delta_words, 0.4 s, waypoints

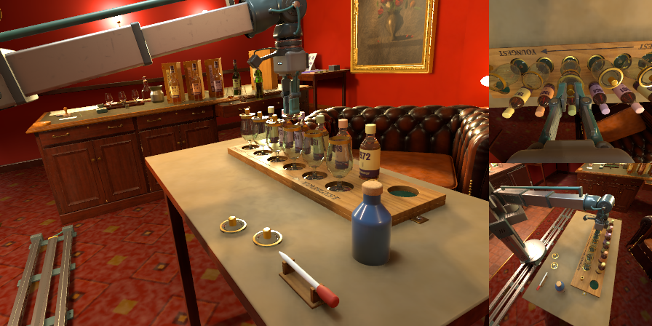R 106 130 804, 0 100 1, -44 -1 90, 13. Base. Camera 309, -3 31 95, 100 9 0

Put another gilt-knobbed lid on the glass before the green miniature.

R right 1 down 12 close 13 B500500500
